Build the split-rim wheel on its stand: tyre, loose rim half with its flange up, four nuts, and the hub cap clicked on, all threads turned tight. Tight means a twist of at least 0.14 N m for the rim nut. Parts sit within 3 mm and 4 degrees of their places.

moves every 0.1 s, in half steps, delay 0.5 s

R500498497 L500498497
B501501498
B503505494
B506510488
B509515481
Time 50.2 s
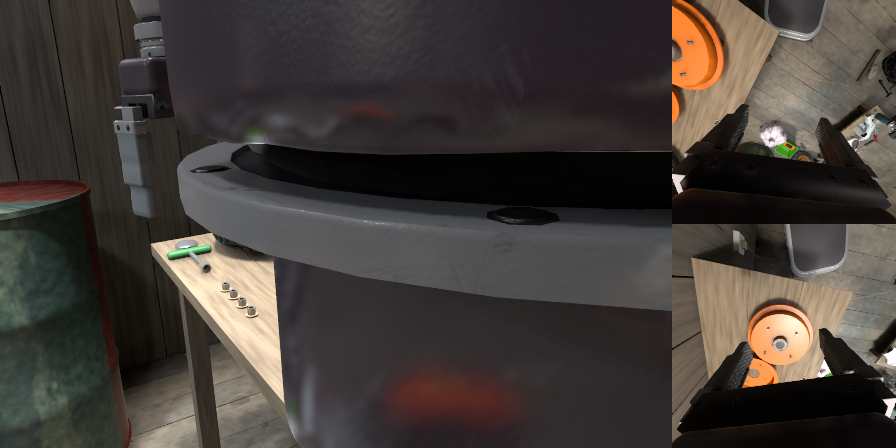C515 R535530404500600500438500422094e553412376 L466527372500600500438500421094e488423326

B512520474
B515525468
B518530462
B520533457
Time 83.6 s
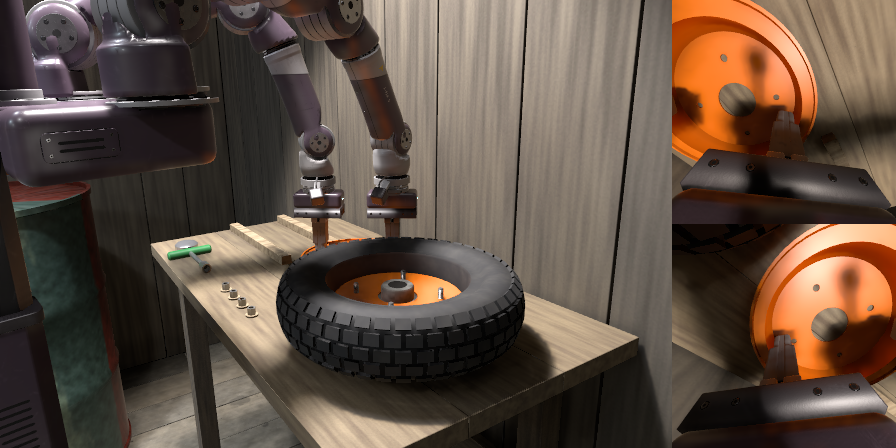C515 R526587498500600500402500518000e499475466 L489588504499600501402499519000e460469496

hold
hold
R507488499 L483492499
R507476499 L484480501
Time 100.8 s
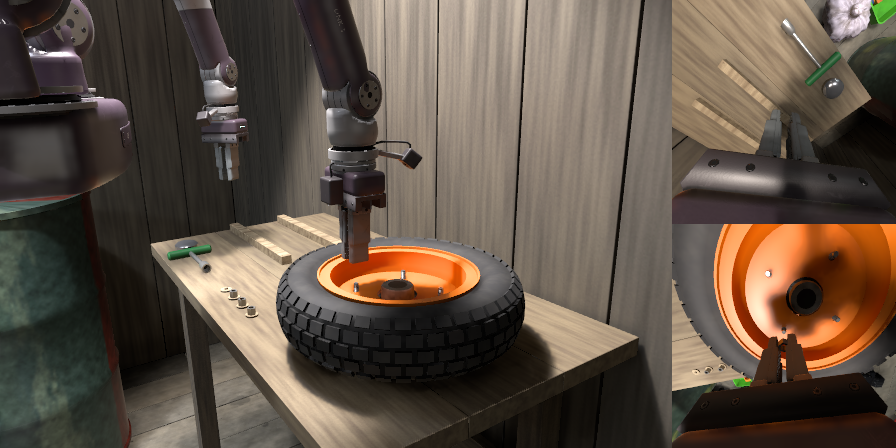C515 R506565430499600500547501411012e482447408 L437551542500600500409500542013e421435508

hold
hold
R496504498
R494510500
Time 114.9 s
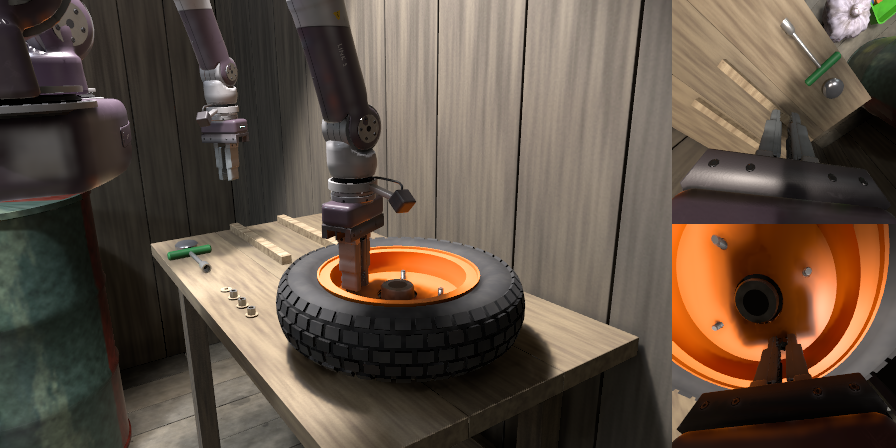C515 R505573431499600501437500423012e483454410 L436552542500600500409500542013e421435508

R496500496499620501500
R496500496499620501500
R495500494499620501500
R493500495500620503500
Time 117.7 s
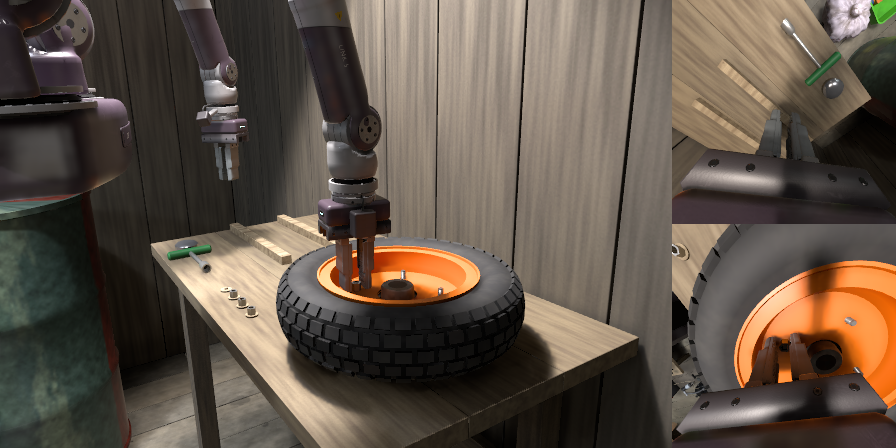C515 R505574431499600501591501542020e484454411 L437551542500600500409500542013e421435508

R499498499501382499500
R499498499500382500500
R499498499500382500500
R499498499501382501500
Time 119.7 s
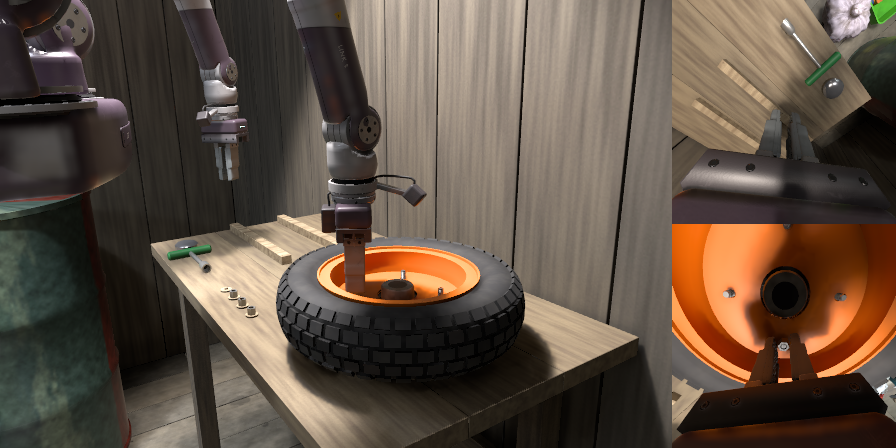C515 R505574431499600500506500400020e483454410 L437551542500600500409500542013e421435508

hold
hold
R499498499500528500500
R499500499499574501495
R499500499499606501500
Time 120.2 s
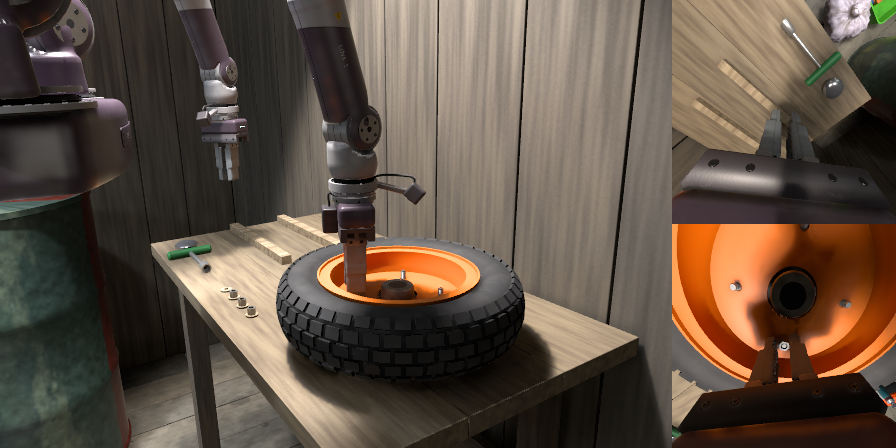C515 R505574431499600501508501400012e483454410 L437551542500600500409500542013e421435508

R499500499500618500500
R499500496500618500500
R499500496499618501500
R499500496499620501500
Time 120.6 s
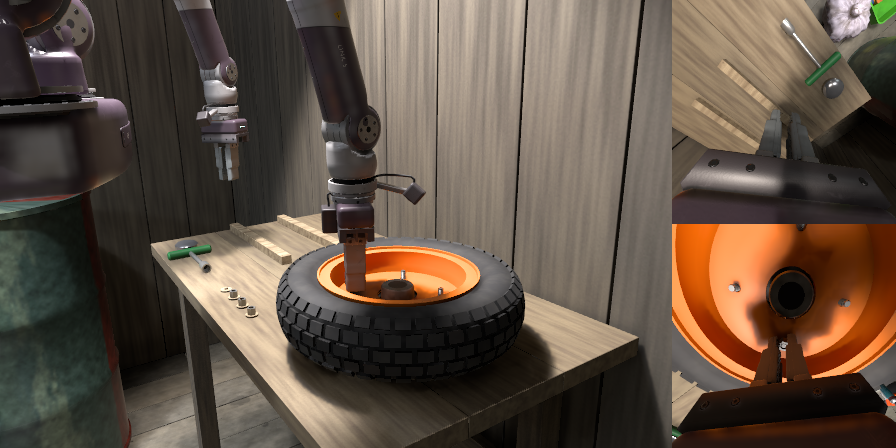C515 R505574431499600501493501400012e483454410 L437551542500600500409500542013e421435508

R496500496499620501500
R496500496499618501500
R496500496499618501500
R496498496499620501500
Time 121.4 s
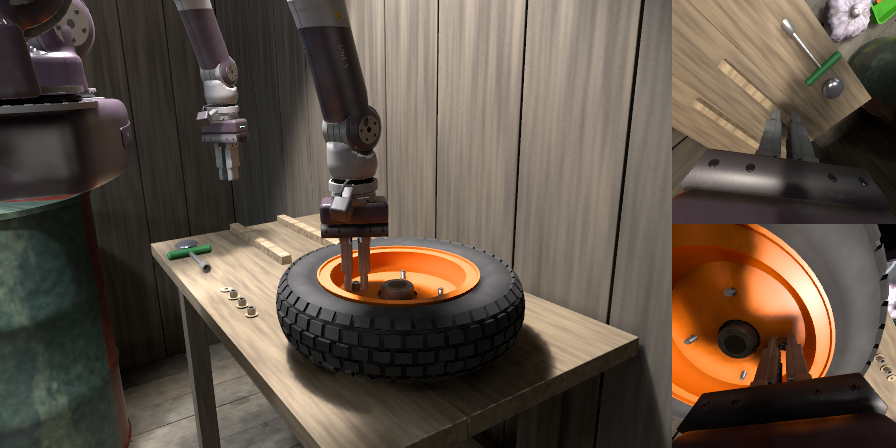C515 R505574431500600501403500524012e484454410 L437551542500600500409500542013e421435508

R494500497500620503500
R494500497500618503500
R493500498499620501500
R493500498499618501500
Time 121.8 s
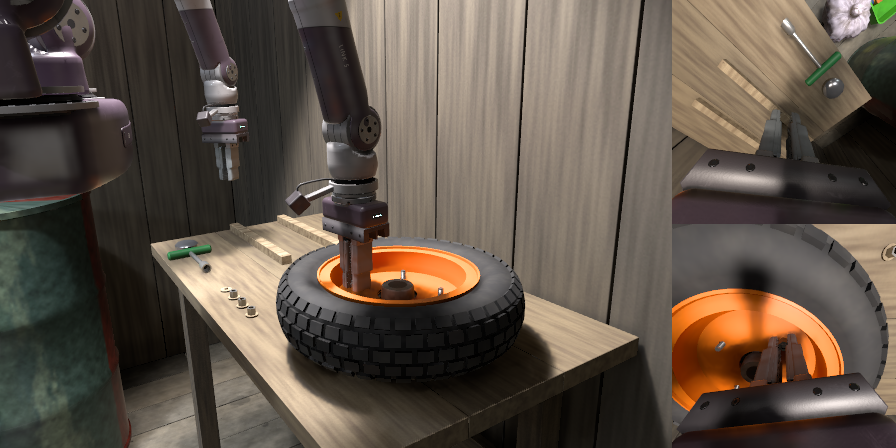C515 R506574431500600501457499590012e484454411 L437551542500600500409500542013e421435508

R494500500499618501500
R494500500501618501500
R494500500501620501500
R494500500500598500500
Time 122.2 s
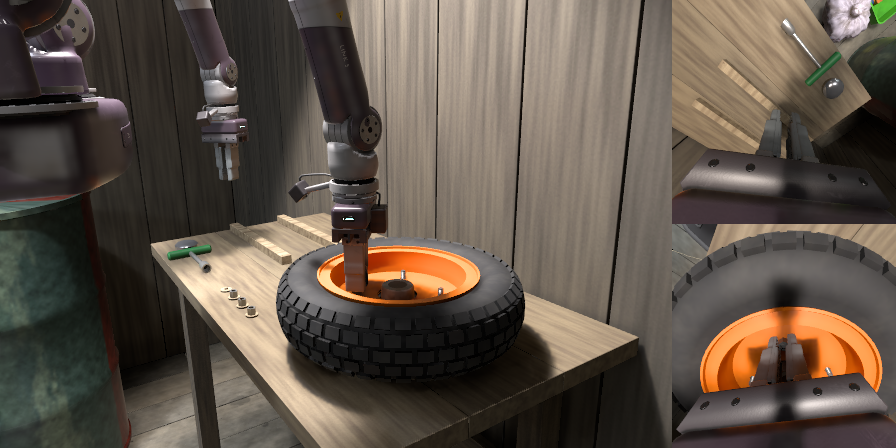C515 R506574431500600501543500590012e484454411 L437551542500600500409500542013e421435508

R496498501499558501500
R497498500500524500510
R497498500501508501508
hold
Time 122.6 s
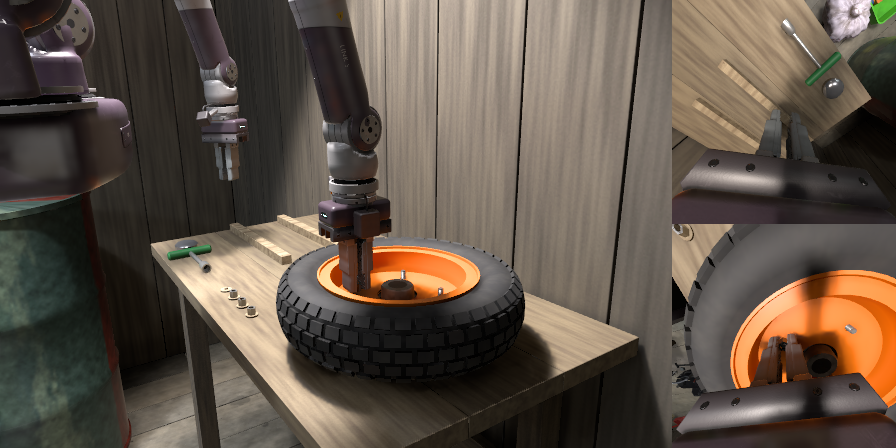C515 R505574430500600500594500535012e484454411 L437551542500600500409500542013e421435508

hold
R499500499500474500500
R499500499501430499500
R499498499501398499500
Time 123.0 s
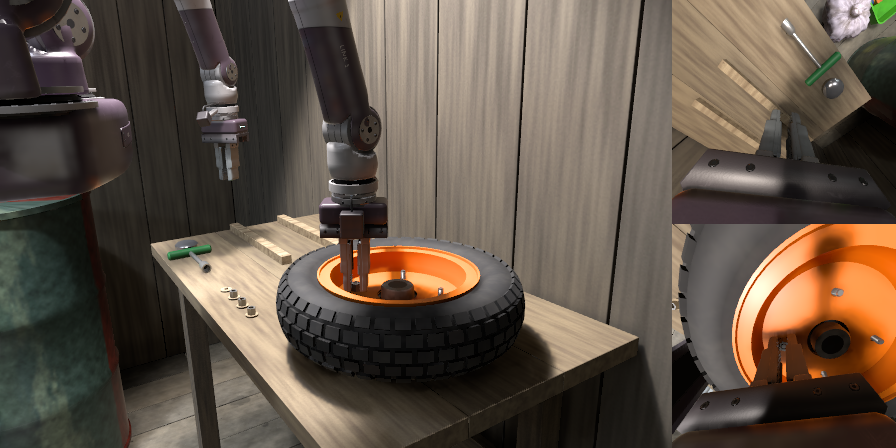C515 R505574430500600500599500487012e484454411 L437551542500600500409500542013e421435508

R500498497500388500500
R500498497501386501500
R500498497501388501500
R499498499501388499500
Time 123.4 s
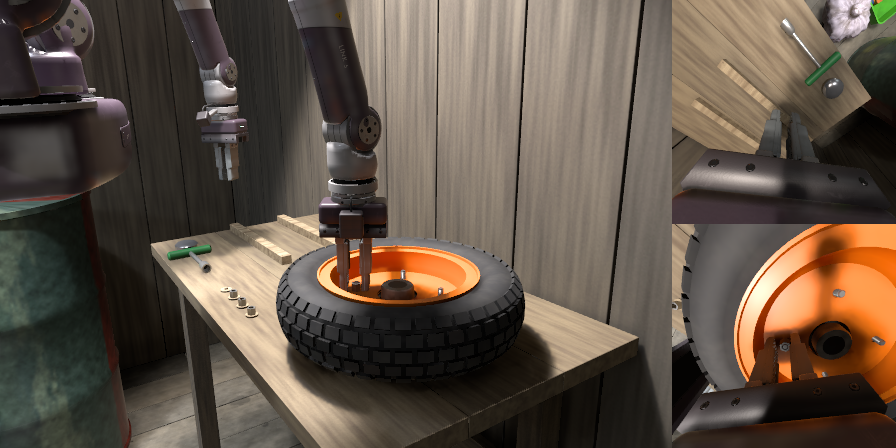C515 R505574431499600500600501493020e484454411 L436551542500600500409500542013e421435508

R497498497501386499500
R497498497500388500500
R500500497501388501500
R500500497501386501500
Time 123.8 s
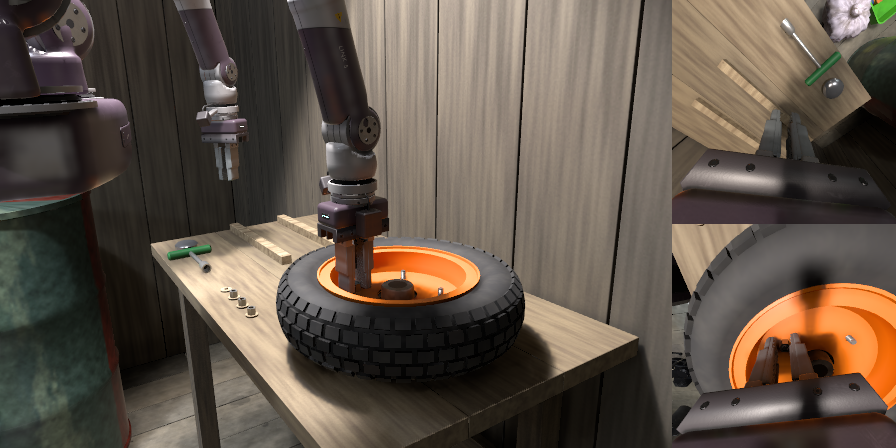C515 R505574431499600500575501566020e484454411 L436551542500600500409500542013e421435508

R500498497501386499500
R497498497501388499500
R497498497500388500500
R499498499500388500500
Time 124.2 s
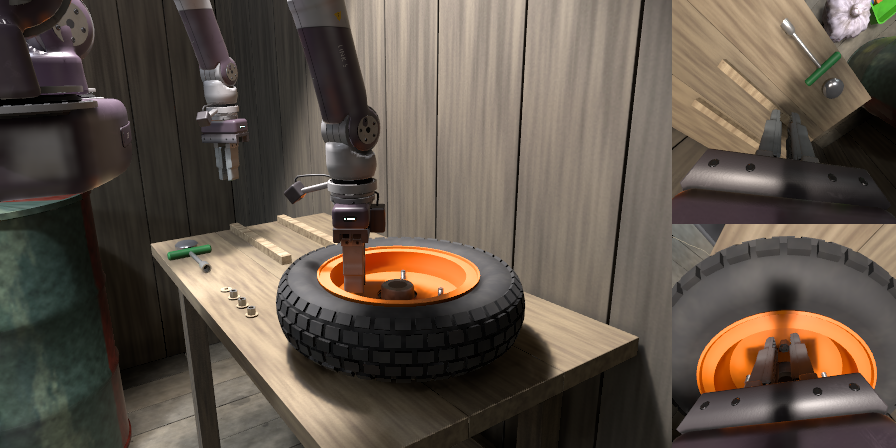C515 R505574431499600500491500600020e484454411 L436551542500600500409500542013e421435508

R499498499500388500500
R499500499501386499500
R500498497503388500500
R500498497500388500500
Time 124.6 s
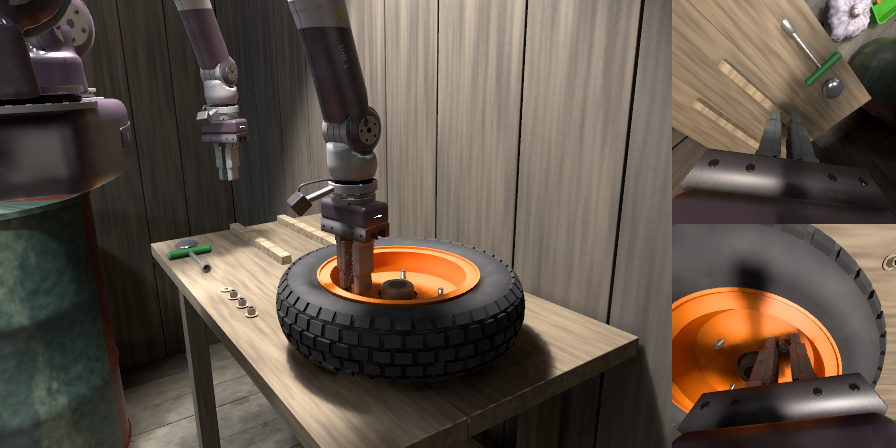C515 R505574431499600501426499568020e484454410 L437551542500600500409500542013e421435508

R500498497500386500500
R499498499501412499487
R499498499501456499500
hold
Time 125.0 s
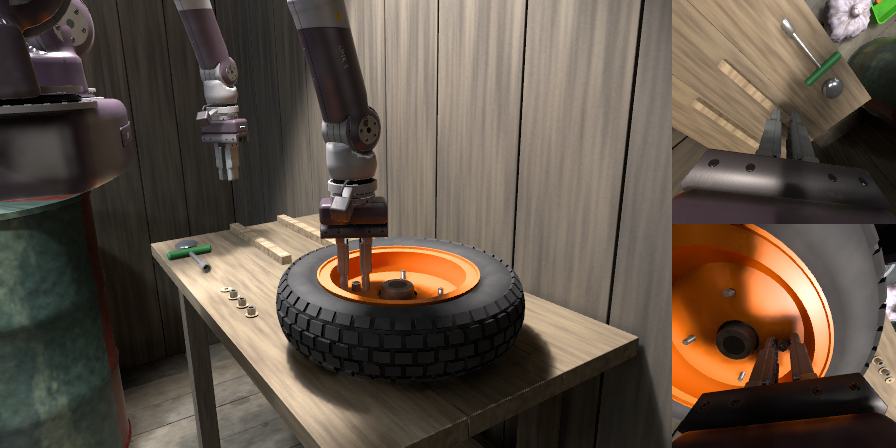C515 R505574431499600501402500481020e484454410 L437551542500600500409500542013e421435508

hold
R497498497500526500495
R497498497500572500500
R497498497499604501500
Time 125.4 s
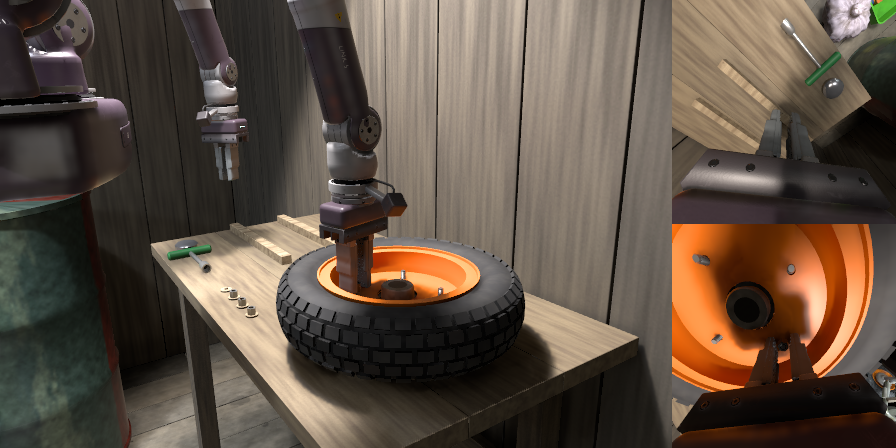C515 R505574431500600501437500422012e483454410 L437551542500600500409500542013e421435508

R497498497499614501500
R497498497500616500500
R496498496500618500500
R496498496499616501500
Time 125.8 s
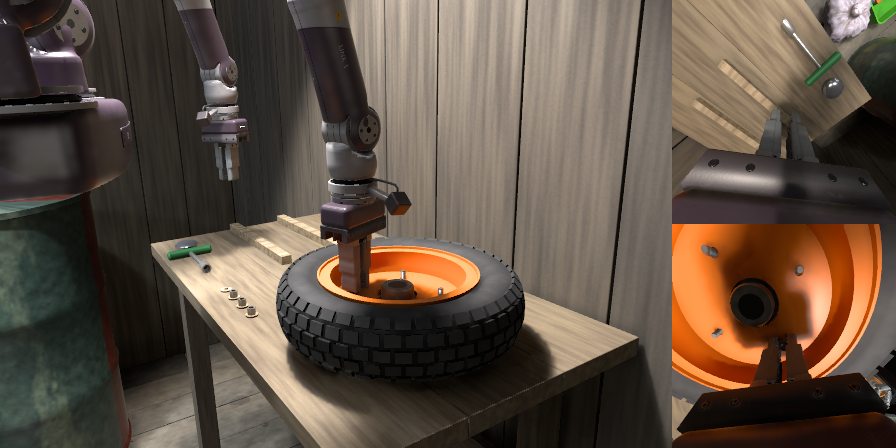C515 R505574431500600500433500425012e483454411 L437551542500600500409500542013e421435508

R496498496500616503500
R496498496501616501500
R494498497499618501500
R494500497499618501500
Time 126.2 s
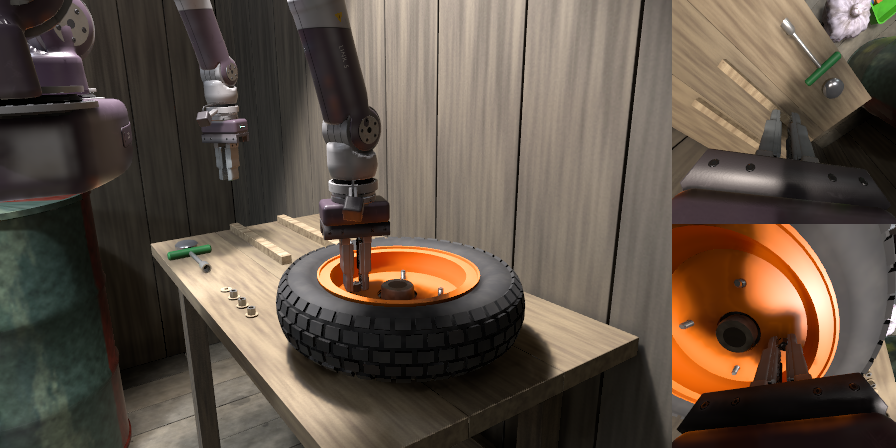C515 R505574431500600500400500506012e483454411 L437551542500600500409500542013e421435508

R494500497499616501500
R494500497500616500500
R494500497500616500500
R494500497500616503500
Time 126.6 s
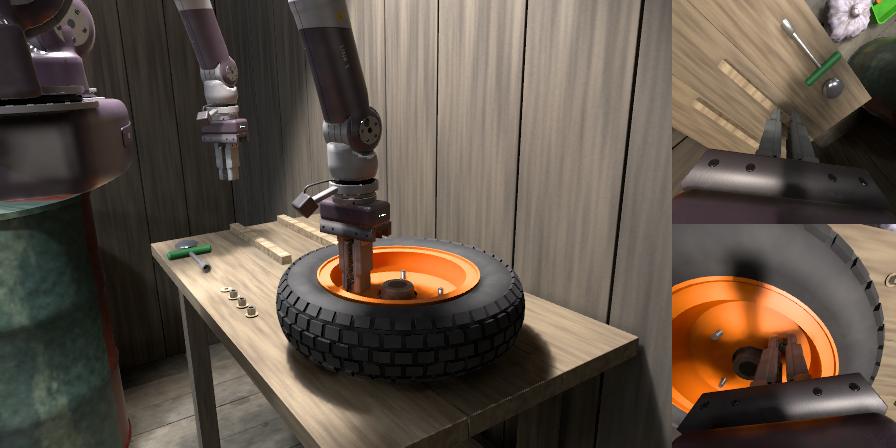C515 R505574431500600501440499580012e484454411 L437551542500600500409500542013e421435508

R494500497500616503500
R496500498500616500500
R496498498500616500500
R496498498499616501500
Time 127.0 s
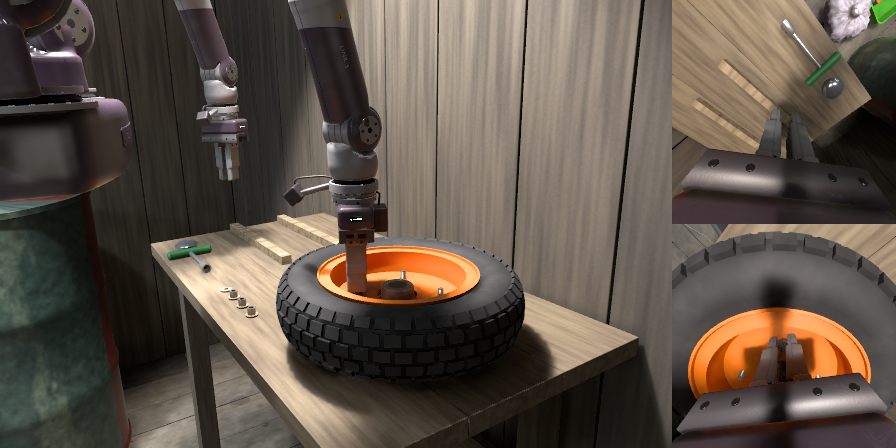C515 R505574431500600500509500600012e484454411 L437551542500600500409500542013e421435508

R496498498499616501500
R496498498500596500500
R496498498500558500500
R497498500500526500500
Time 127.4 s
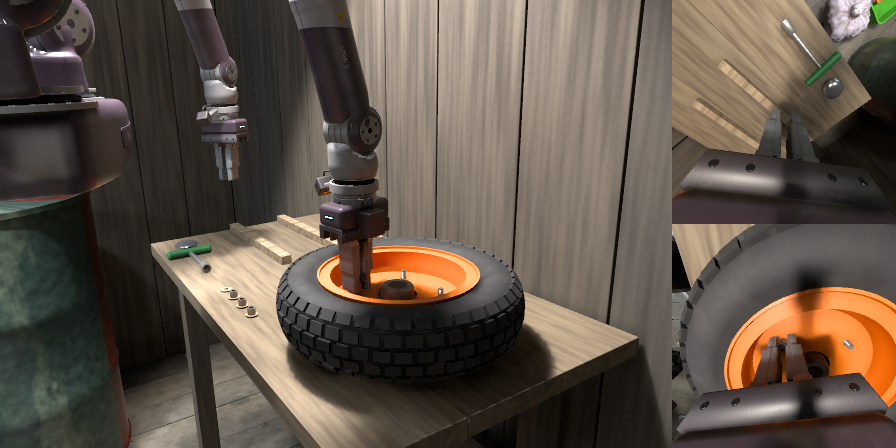C515 R505574430500600500587500549012e484454411 L437551542500600500409500542013e421435508

hold
hold
R497498500501500501510
R497498500501500501508
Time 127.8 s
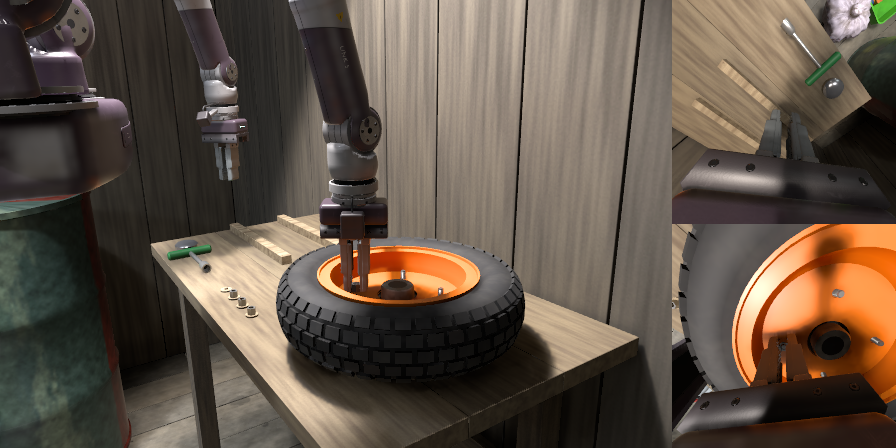C515 R505574430500600500597500477012e484454411 L437551542500600500409500542013e421435508

hold
R497498500500500500500
hold
hold
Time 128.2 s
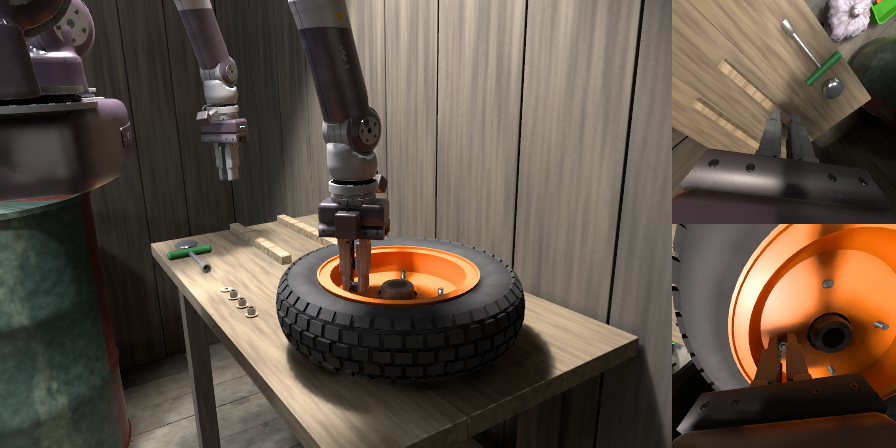C515 R505574430500600500596500471012e484454411 L437551542500600500409500542013e421435508

R500500497500492500500
R500500497500456500500
R500498497503418500500
R499498499503398500500
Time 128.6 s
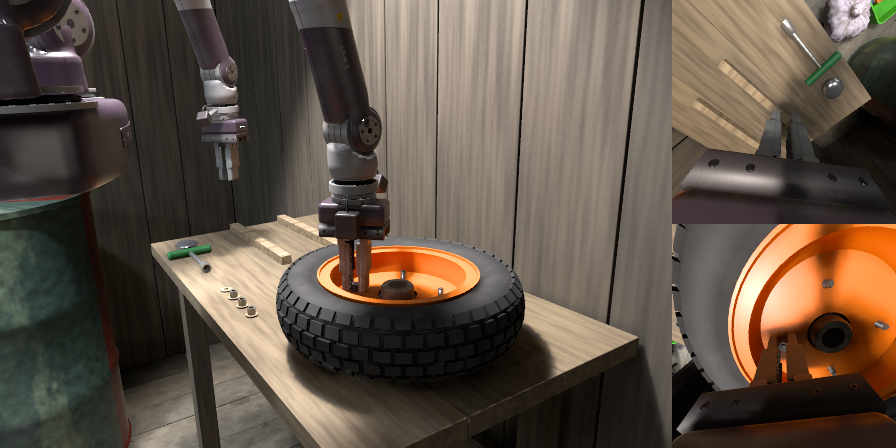C515 R505574431499600500596501471021e484454411 L437551542500600500409500542013e421435508

R497498497500394500500
R499498499500394500500
R499498499503394500500
R500498497503396500500
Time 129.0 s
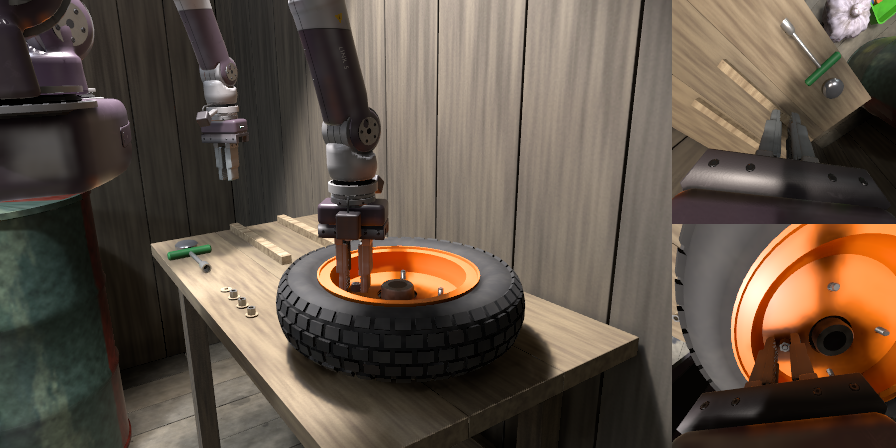C515 R505574431499600500600501493020e484454411 L437551542500600500409500542013e421435508

R499498496500394500500
R497500497500394500500
R499500499500394500500
R500498497501394499500
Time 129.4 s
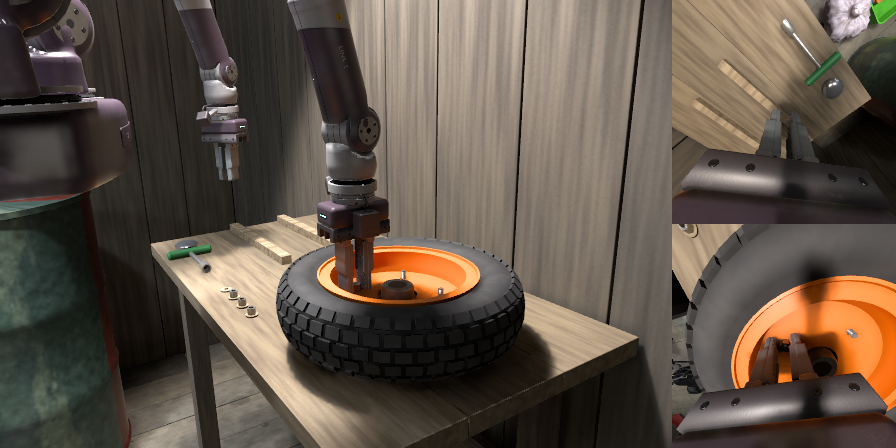C515 R505574431499600500582501557020e484454411 L436551542500600500409500542013e421435508

R500498497501394499500
R497498497500394500500
R499498499500394500500
R499498499501394501500
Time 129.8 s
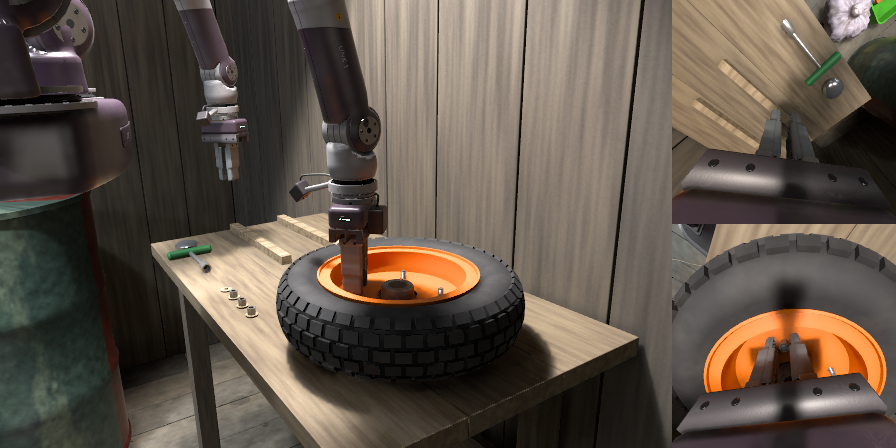C515 R505574431499600500518500598020e484454411 L437551542500600500409500542013e421435508

R500498497501402501487
R500498497500438500500
R497500497500476500500
hold
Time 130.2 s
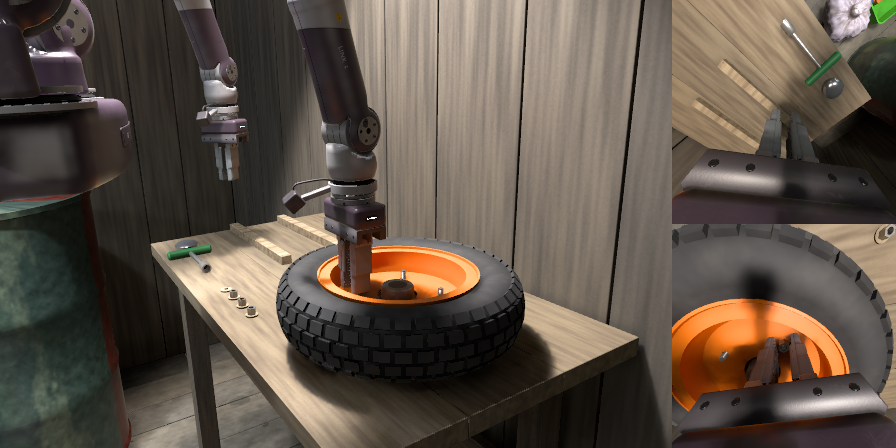C515 R505574431500600500443499582020e484454411 L437551542500600500409500542013e421435508

R496500498500506500500
R496500498500540500495
R496500498500570500500
R496500498500554500500
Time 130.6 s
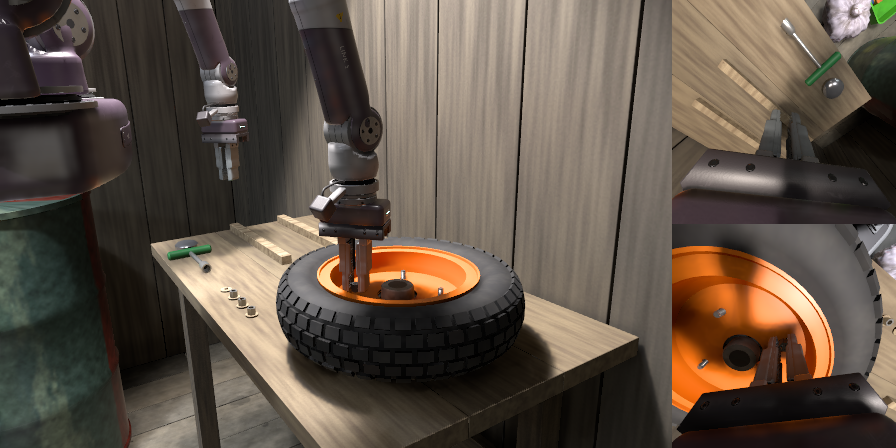C515 R505574431499600500404499529012e484454410 L437551542500600500409500542013e421435508

hold
hold
R496498498501502501500
hold
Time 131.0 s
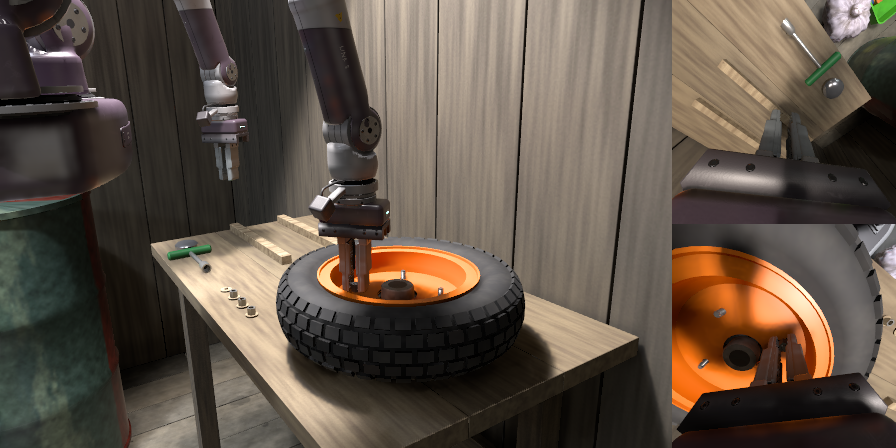C515 R505574431499600500411499546012e484454411 L437551542500600500409500542013e421435508

hold
R496498498500540500500
R496498498500574500500
R496498498501556501500
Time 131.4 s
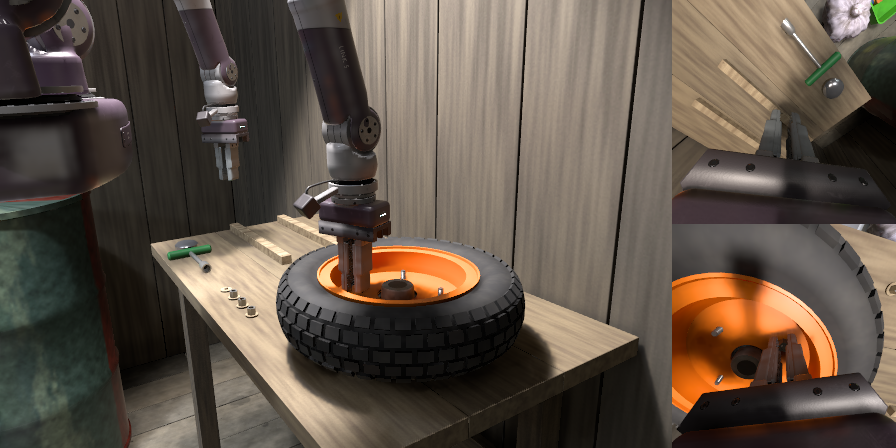C515 R505574431500600500419500559012e484454411 L437551542500600500409500542013e421435508

R496498498501522501500
hold
hold
R496498498500540500500
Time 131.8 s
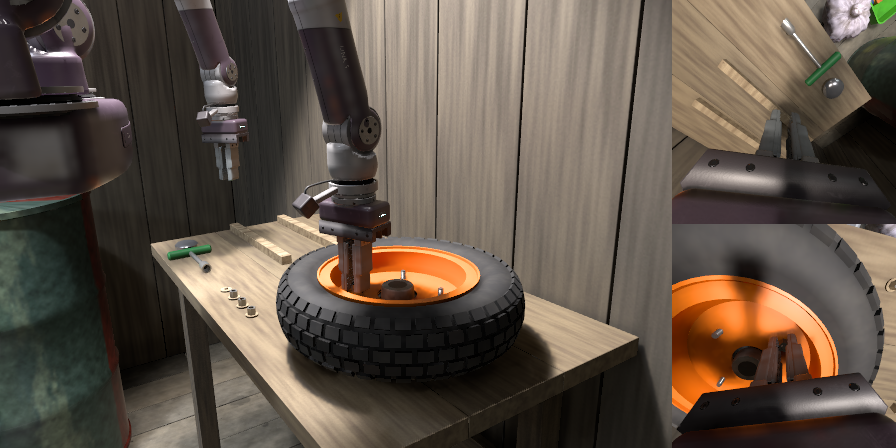C515 R505574431500600500432500573012e484454411 L437551542500600500409500542013e421435508

R496498498500574500500
R496498498500558500500
R499498499501524501500
R499498499
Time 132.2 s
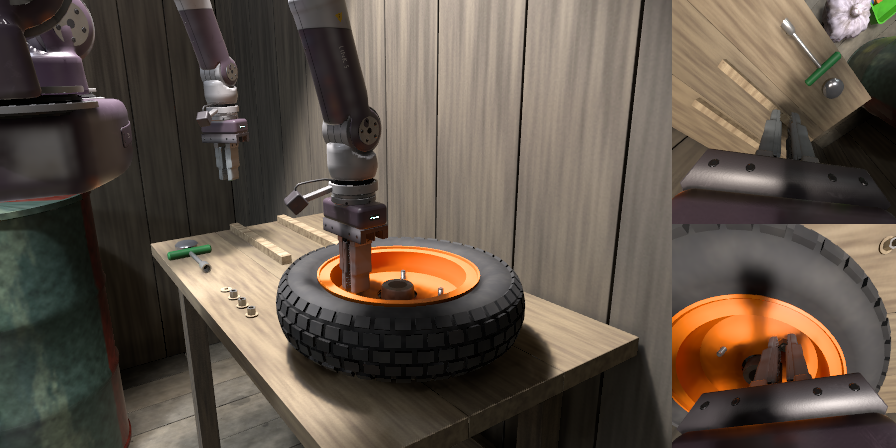C515 R505574431500600500445499583012e484454411 L437551542500600500409500542013e421435508

hold
R499498499500502500510
hold
hold
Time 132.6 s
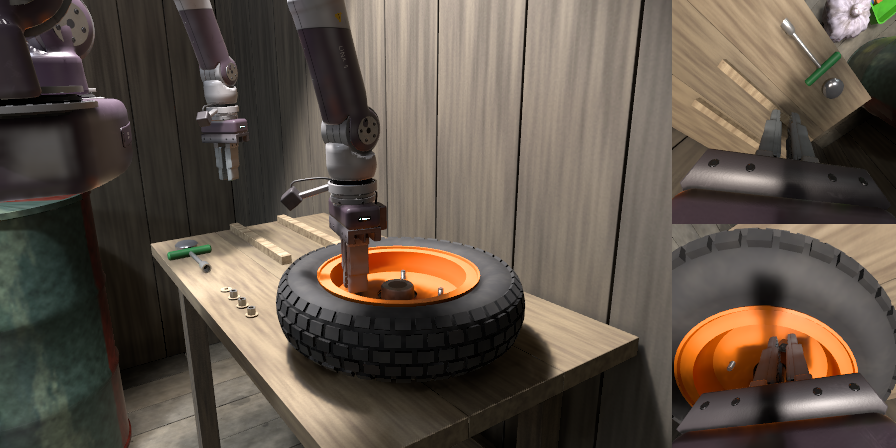C515 R505574431500600500474500597013e484454411 L437551542500600500409500542013e421435508

hold
hold
hold
hold
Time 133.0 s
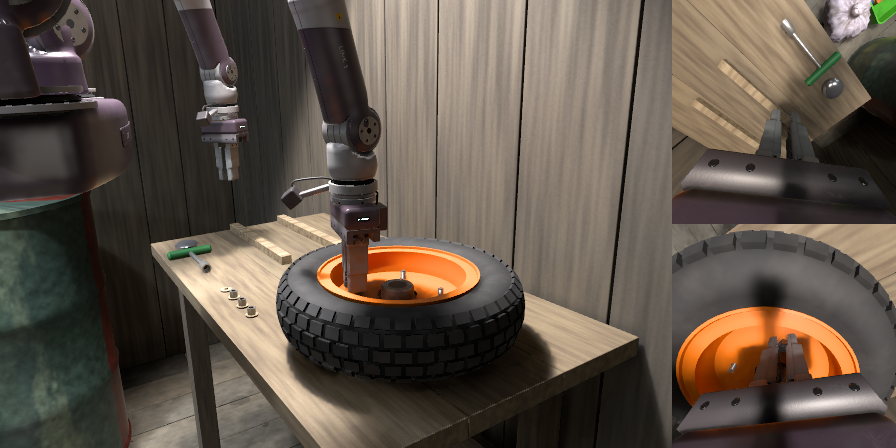C515 R505574431499600500476499597023e484454411 L437551542500600500409500542013e421435508

R499486499500498500500
R499472499500494500500
R499450499500482500500
R494436503500470500503
R478436515500460500500
R457448530500452500503
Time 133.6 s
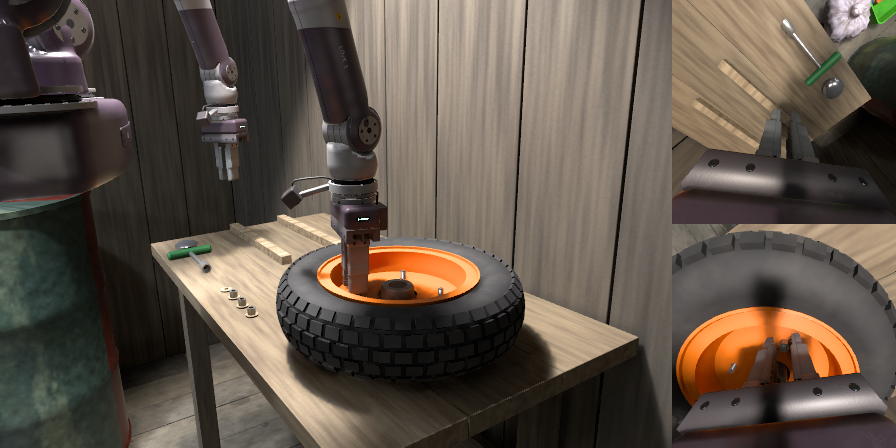C515 R505574431499600500477499597023e484453410 L437551542500600500409500542013e421435508

R432468551500448500500
R413486565500448500500
R403496575501450501500
R400504574500450503500
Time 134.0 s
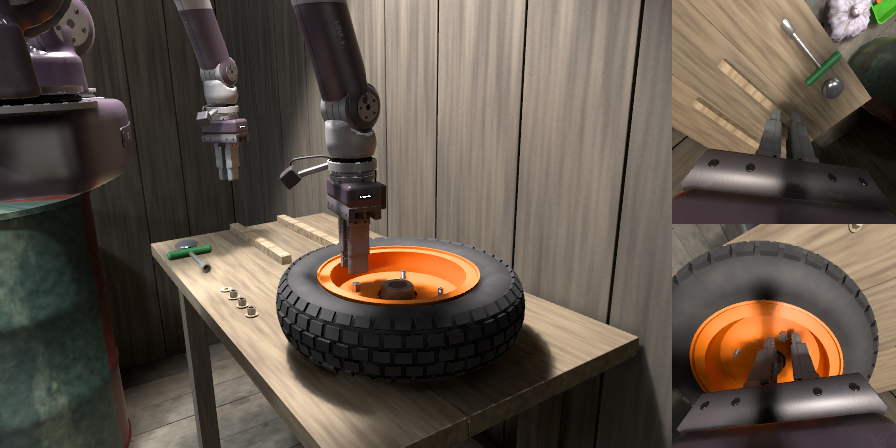C515 R504563432499600500461499592026e479443409 L437551542500600500409500542013e421435508

R402520573501448501500
R407536571501448501500
R409554566501450501500
R415566564501450501500
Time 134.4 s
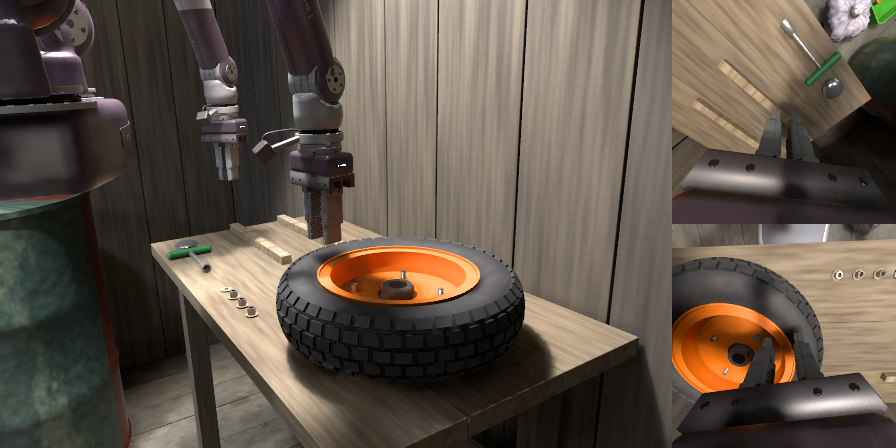C515 R491557441500600500433500575029e471440414 L436551542500600500409500542013e421435508

R419574560501450501500
R427574553501454501500
R441568540504466502500
R461558525504478502500
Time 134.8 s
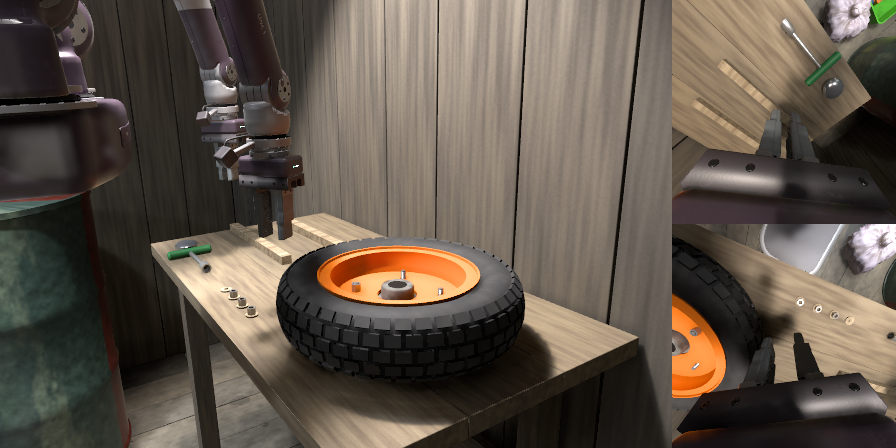C515 R468563459500600499409500540029e455447428 L436551542500600500409500542013e421435508

R481540512503490500500
R494526503
R499512499501500501500
R499506499
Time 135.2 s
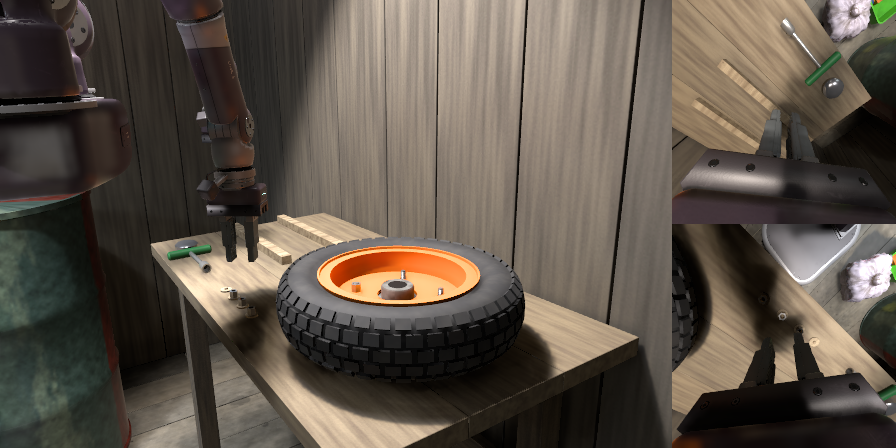C515 R454576470500600498400500510029e447460436 L437551542500600500409500542013e421435508

R500500500
hold
hold
hold
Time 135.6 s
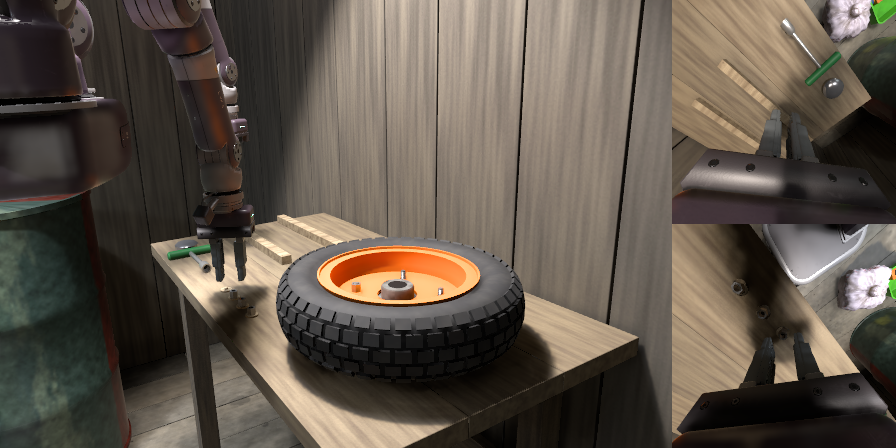C515 R448586473500600499400500500029e443469438 L437551542500600500409500542013e422435508

R500506497
R500514497
R500522497
R500524497
R500522497
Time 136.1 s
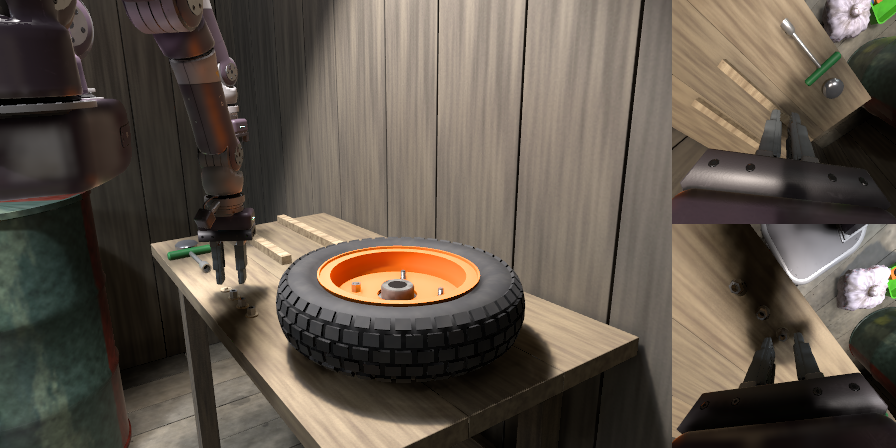C515 R448586474499600499400499500029e444470438 L436551542500600500409500542013e421435508

R500516497
R499508496
hold
hold
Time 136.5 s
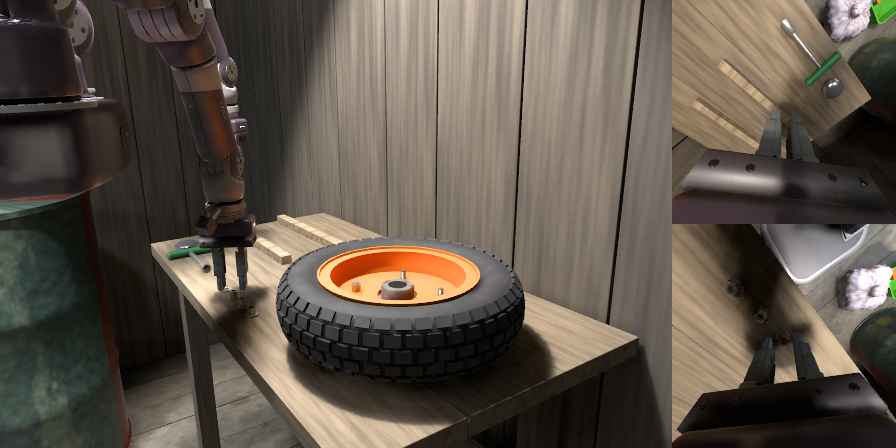C515 R449590473499600499400499500029e444473439 L437551542500600500409500542013e421435508

R499500499500500500478
hold
hold
hold
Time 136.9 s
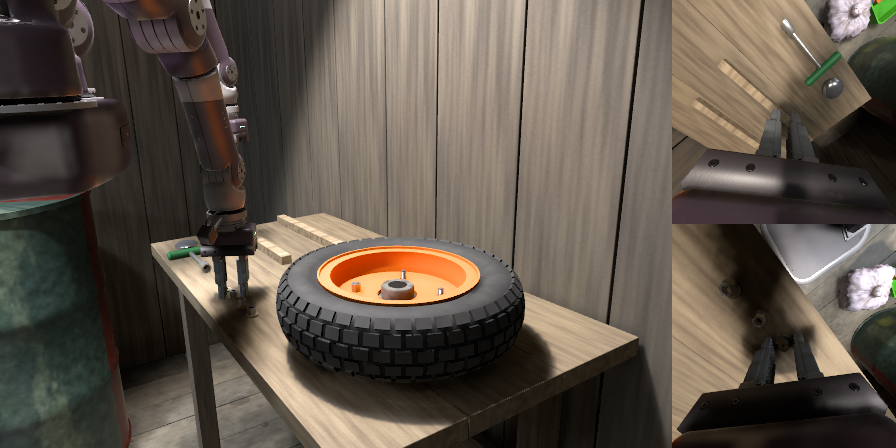C515 R449593473499600499400499500029e444477439 L437551542500600500409500542013e421435508

hold
hold
R500488497
R502474496501498499500
